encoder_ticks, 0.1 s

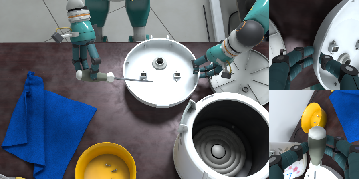R joints 141 67 -90 131 56 -74 -114, 554 -64 212, 78 16 -60, -43 -56 -71, 23, tips 0 -17 143, 12 24 146, -12 24 147. L joints 129 100 -106 113 -57 60 -61, 466 276 66, 1 -42 -91, 1 -91 42, 1, tips 0 9 145, 12 -8 147, -12 -9 146. Torso joints 320. Camera 988 32 1028, -43 3 -90, 2 100 2
3652,2807,1022,3540,2679,1201,750,23,0,-17,143,12,24,146,-12,24,147,3521,3187,846,3337,1394,2733,1349,1,0,9,145,12,-8,147,-12,-9,146,320

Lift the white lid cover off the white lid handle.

3616,2853,1035,3531,2753,1201,827,8,0,12,127,12,0,137,-12,-7,135,3520,3188,846,3337,1398,2732,1346,0,0,-1,140,12,1,142,-12,0,143,320
